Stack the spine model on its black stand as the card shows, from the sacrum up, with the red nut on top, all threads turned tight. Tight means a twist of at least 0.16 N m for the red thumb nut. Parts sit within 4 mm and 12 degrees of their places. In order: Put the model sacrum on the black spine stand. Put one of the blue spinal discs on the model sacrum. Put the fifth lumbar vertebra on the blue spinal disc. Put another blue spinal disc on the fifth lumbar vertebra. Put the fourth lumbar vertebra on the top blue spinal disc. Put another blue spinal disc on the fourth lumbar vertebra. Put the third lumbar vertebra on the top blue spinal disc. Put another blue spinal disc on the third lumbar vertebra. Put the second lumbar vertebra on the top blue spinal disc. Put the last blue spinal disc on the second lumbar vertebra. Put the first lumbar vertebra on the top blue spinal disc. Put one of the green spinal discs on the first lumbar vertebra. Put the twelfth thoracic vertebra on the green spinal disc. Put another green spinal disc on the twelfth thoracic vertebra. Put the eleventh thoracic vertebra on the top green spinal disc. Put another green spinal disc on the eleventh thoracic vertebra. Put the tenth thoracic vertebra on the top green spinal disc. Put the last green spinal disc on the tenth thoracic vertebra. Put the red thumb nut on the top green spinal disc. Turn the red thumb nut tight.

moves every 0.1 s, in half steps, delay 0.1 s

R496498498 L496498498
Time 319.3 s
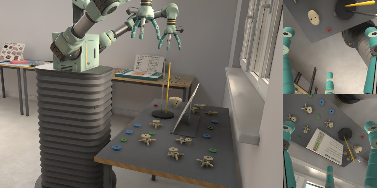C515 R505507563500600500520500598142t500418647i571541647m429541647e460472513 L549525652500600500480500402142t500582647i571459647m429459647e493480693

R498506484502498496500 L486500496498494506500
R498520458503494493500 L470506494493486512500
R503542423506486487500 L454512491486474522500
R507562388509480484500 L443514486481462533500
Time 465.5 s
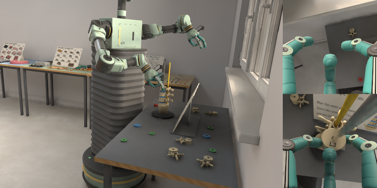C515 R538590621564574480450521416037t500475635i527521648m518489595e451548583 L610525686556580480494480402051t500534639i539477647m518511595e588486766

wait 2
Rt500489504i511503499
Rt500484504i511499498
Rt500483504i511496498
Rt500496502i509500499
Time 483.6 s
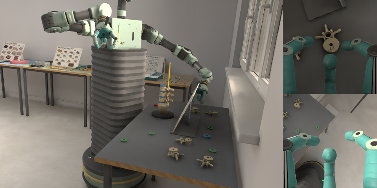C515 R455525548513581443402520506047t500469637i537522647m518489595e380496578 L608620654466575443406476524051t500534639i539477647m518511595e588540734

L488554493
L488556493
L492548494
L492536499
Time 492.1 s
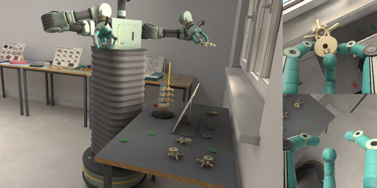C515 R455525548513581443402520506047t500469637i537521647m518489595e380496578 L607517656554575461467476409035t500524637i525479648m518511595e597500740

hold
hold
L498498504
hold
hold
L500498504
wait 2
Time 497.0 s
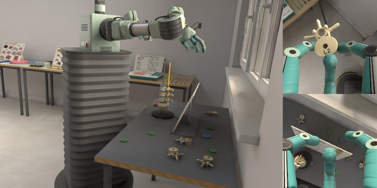C515 R579525575559581499470520407047t500469637i537521647m518489595e531496509 L511517749551575542580476445035t500524637i525479648m518511595e427500759

L517514466500504500500
L533526444500508500500
L541536429500510500500
L555546408500514500500
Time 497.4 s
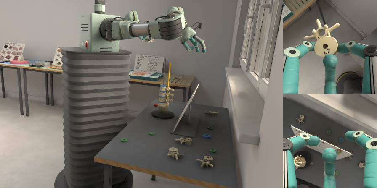C515 R579525575559581499470520407047t500469637i537522647m518489595e531496509 L513519744552575541579476444035t500524637i525479648m518511595e431500759

L562554392502516501500
L566560380502520501500
L566562376500522500500
L565564378500522500500e607554448
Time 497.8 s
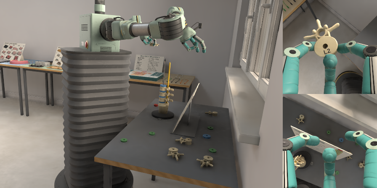C515 R579525575559581499470520407047t500469637i537522647m518489595e531496509 L524528727555575537574477437035t500524637i525479648m518511595e446503755

L563566379500522500500
L560570380501522498500
L556572378501522498500
L550578378501524498500
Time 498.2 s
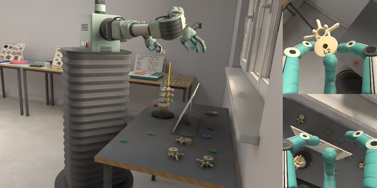C515 R579525575559581499470520407047t500469637i537522647m518489595e531496509 L535539707559575530566477428035t500524637i525479648m518511595e463512746

L543580379503526499500e568584422
L531588381503530499500e549596427
L516588381503536499500e531596433
L493574384503546499500e510584452
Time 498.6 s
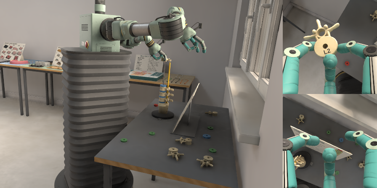C515 R579525574559581499470520407047t500469637i537522647m518489595e531496509 L544553686563575522555478419035t500524637i525479648m518511595e476525734

L474550389501558498500
L462510397503568499500
L462472401503572499500
L470432402503570499500
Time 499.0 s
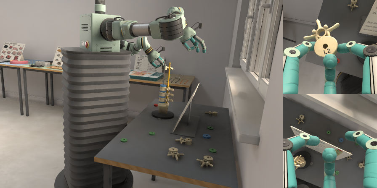C515 R579525575559581499470520407047t500469637i537522647m518489595e531496509 L542564667567574504528480406035t500524637i525479648m518511595e476536727

L478406399501566498500
L486394400500556500500e553428473
L492394407500546500500
L496410424500532500500
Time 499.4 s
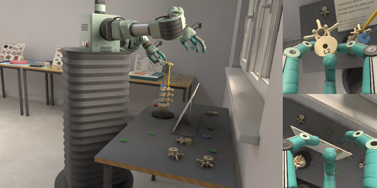C515 R579525575559581499470520407047t500469637i537521647m518489595e531496509 L538551649564574480491481402035t500524637i525479648m518511595e482527726

L498428443500520500500
L496450463500510500500
L497464477
L496480489500502500500
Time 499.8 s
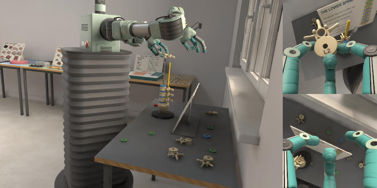C515 R579525574559581499470520407047t500469637i537522647m518489595e531496509 L538538638560574470476482405035t500524637i525479648m518511595e490516720

hold
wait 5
L497496503
hold
hold
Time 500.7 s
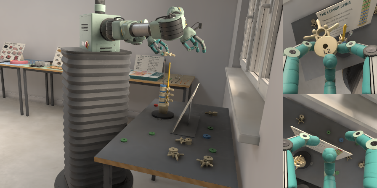C515 R579525575559581499470520407047t500469637i537522647m518489595e531496509 L538536636560574470475482405035t500524637i525479648m518511595e491513719

hold
L497498477499500497500
L497498451497500497500
L497500427498500495500e536510441
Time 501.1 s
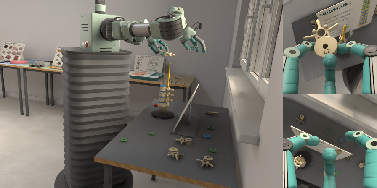C515 R579525575559581499470520407047t500469637i537522647m518489595e531496509 L538536635560574470475481405035t500524637i525479648m518511595e491513719

L496500422497500492500
L496504433497500492500
L494504452497500492500
L496504474
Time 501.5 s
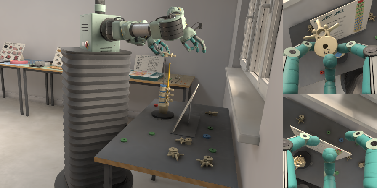C515 R579525574559581499470520407047t500469637i537522647m518489595e531496509 L538536622563571468474481405035t500524637i525479648m518511595e497514709

L494508489
L495510496
L496512498
L498512499
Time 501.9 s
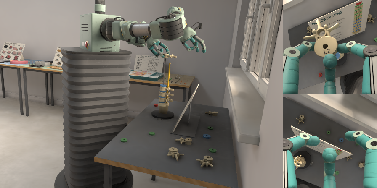C515 R579525575559581499470520407047t500469637i537522647m518489595e531496509 L538538620564570468474480405035t500524637i525479648m518511595e498516706

L498512499
L497514501
L495518502
L495524502
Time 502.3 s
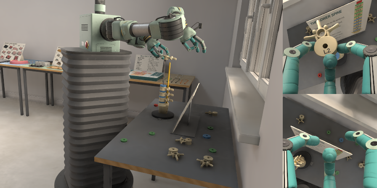C515 R579525574559581499470520407047t500469637i537522647m518489595e531496509 L538541620564570468474480405035t500524637i525479648m518511595e497518706

L496528500e492538499
L497532501e490542498
L497538501e487546499
L497556501e481558498
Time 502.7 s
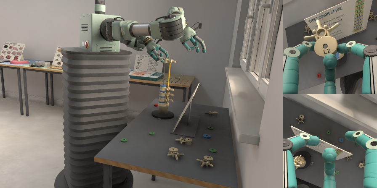C515 R579525575559581499470520407047t500469637i537521647m518489595e531496509 L538546620564570468474480405035t500524637i525479648m518511595e496523705

L496578500e474570500
L496602500e473560508
L497616501e478534515
L497616501e487512516
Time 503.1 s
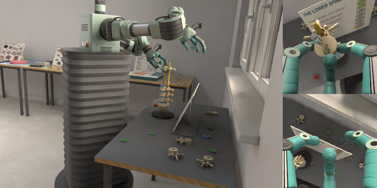C515 R579525575559581499470520407047t500469637i537522647m518489595e531496509 L538560620564570468474480405035t500524636i525479648m518511595e493533706

L497606501e493502512
L497582501e499492506
L497560501e506484502
L497536501e509480499
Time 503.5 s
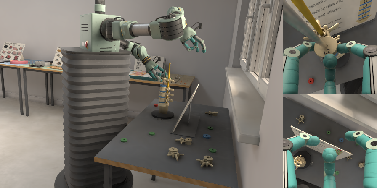C515 R579525575559581499470520407047t500469637i537521647m518489595e531496509 L538577620564570468474481405035t500524636i524479648m518511595e491535708

L497522501e507486499
L497510501e505490498
hold
hold
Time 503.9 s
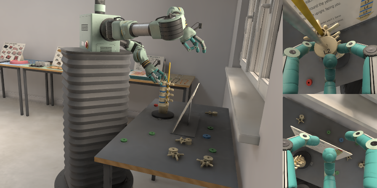C515 R579525575559581499470520407047t500469637i537521647m518489595e531496509 L538581620564570468474481405035t500524636i525479648m518511595e492533708

hold
Lt500515504i511497500
Lt500515503i511502499
Lt500514502i511506498
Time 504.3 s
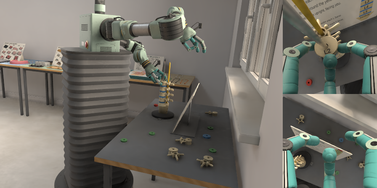C515 R579525575559581499470520407047t500469637i537522647m518489595e531496509 L538582620564570468474480405040t500529638i528479648m518511595e492532708

Lt500504500i510500498
Lt500497500i504497499
Lt500495500
Lt500495500
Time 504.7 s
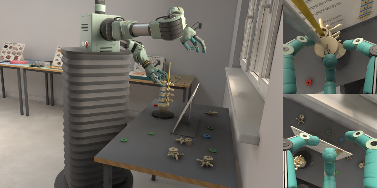C515 R579525575559581499470520407047t500469637i537522647m518489595e531496509 L538582620564570468474481405051t500536639i538480646m518511595e492532708

hold
hold
R507510490500500496500 L482492516e500480515
R517526477501498494500 L466488533e497464532
R528550460503498488500 L447482558
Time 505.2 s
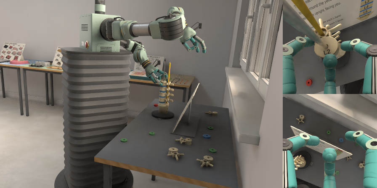C515 R579526574559581499470520407047t500469637i537521647m518489595e531496509 L538582620564570468474480405048t500532639i538478646m518511595e492532708

R537564449503498484500 L438476578
R544584432504498480500 L448462606501498503500
R549596421503498477500 L466448631502494505500
R547608409504498476500 L487436647504488506500e427408615
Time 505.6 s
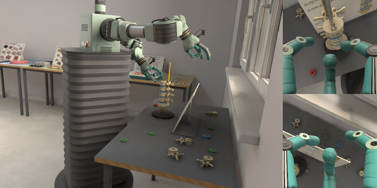C515 R586536567565576500473524407047t500469637i537522647m518489595e523501501 L529578632564570468474480405048t500532639i538478646m518511595e488526719

R544612403504498476500 L498432652503484508500e418402606
R533614397504498480500 L503428651503478508500e412404593
R522614392502496486500e465492481 L503428649504472511500e412402580
R508616390501492494500e459492478 L497428649504466511500
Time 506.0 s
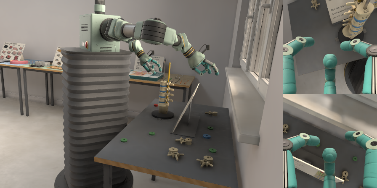C515 R594554551574567502476529407047t500469637i537522647m518489595e511501493 L528568657563573475483481403048t500532639i538478646m518511595e474510738

R496618392497486501500 L493430649502460510500
R485618398496474509500 L484430650501452509500
R478608410494466513500 L480430644501448509500
R477584436494464513500 L477442619499454506500
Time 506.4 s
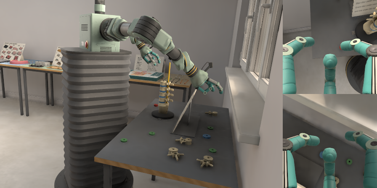C515 R595575533575566507483528406047t500469637i537522647m518489595e504500490 L528556682563577489505482402048t500532639i538478646m518511595e459496749

R483560462496470509500 L480456592500462504500
R490540483497474507500 L482468568500470504500
R492534488497478507500 L485470561500472504500
R493530491496478505500 L483470560498472504500
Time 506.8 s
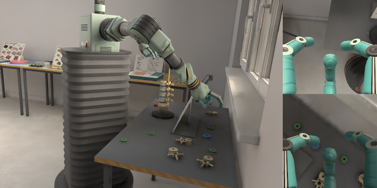C515 R592587525568571518500525403047t500469637i537522647m518489595e504499489 L525548700561579504529482406048t500532639i538478646m518511595e448487753

R492530492496478505500 L478464571499466502500
R493530497497476503500 L472460586499460502500e451482512
R492532499496474505500 L468454595499454502500
R492534503497474503500 L466452601498452499500
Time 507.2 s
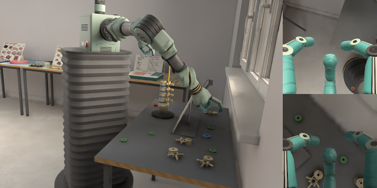C515 R592593523563574525512523403047t500469637i537522647m518489595e508499491 L522543712558580514546482413048t500532639i538478646m518511595e441483755

R493534506497472503500 L466448601498452499500
R495536507498472504500 L464448604498452499500
R494542508498468504500 L463440612498452499500
R494552513497464503500e503574508 L464440615499456497500
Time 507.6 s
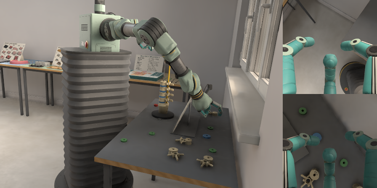C515 R592599524557575534527522406047t500469637i537522647m518489595e511502493 L516535729552580528568481429048t500532639i538478646m518511595e431479756

R496570520497456501500e495614511 L469444602499464497500
R498582525497454501500e495632522 L477456579500476500500
R500582526497462501500e498626530 L485474546
R503564528498472499500
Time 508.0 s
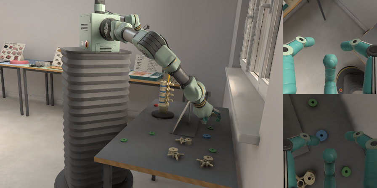C515 R591610528547576545547521415047t500469637i537522647m518489595e511518495 L511526747546580538582479446048t500532639i538478646m518511595e422477757

R503544523
R499530517500492500500
hold
hold
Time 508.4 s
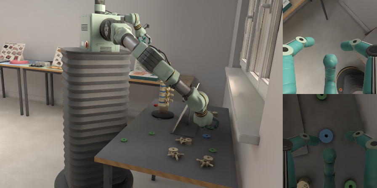C515 R592620532541576550558521421047t500469637i537522647m518489595e512531500 L511525749544581539583480447048t500532639i538478646m518511595e421477757

hold
L497498501
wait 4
R497496501
hold
R497496501
hold
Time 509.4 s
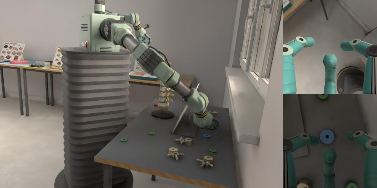C515 R592621533540577550558521421047t500469637i537522647m518489595e512532500 L511525749544580540583480447048t500532639i538478646m518511595e421477757

hold
R499514506499500497500
R501534513
R501554518
R501558518
R502548512
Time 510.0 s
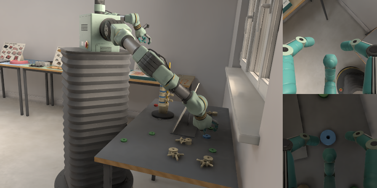C515 R592625534541576550558520421047t500469637i537522647m518489595e512537502 L510525749544580540583480447048t500532639i538478646m518511595e421477757

R501536509
R498524504
R499516502
hold
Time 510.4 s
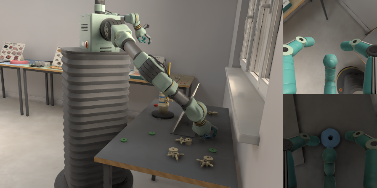C515 R593633536541576550558520421047t500469637i537522647m518489595e513544507 L511525749544581539583480447048t500532639i538478646m518511595e421477757

Rt500501499
R497500501t500501499
Rt500500499
hold
